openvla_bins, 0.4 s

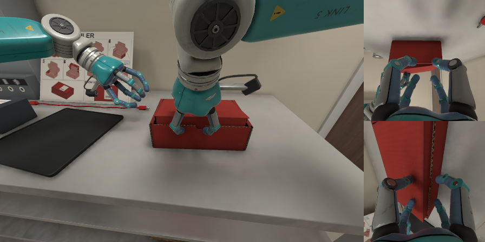R 26 -6 320, 2 48 88, -72 61 -32, 62, tips 0 -38 123, 38 0 124, 0 38 123, -38 0 123. L -122 -72 402, 74 58 33, -45 7 89, 39, tips 0 29 123, 29 0 123, 0 -24 123, -28 0 123. Base. Head 6 32. Camera 1054, 0 -85 -52

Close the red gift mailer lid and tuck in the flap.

128 139 133 114 128 129 126 128 128 128 128 128 128 128 128 128 128 128 128 114 125 120 128 128 128 88 128 128 128 128 128 128 128 127 128 128 128 128 128 128 128 128 128
